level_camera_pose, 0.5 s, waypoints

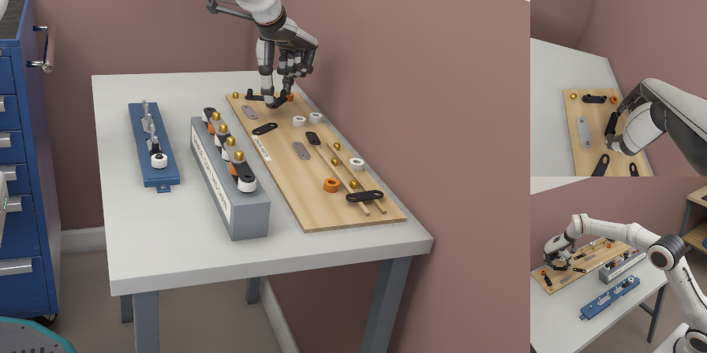R 70 482 1196, 8 100 -4, 49 -1 87, 38, tips 22 26 177, 21 107 178, 9 63 89, -14 60 80, -31 59 72. Base. Camera 1392, 4 51 86, 100 -8 0
R517620549508600496549499587038t500500500i500500500m500500500r500500500l500500500 B500500500

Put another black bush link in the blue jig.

R487610528508600499514500599023t501511499i501489499r499501499l501500500
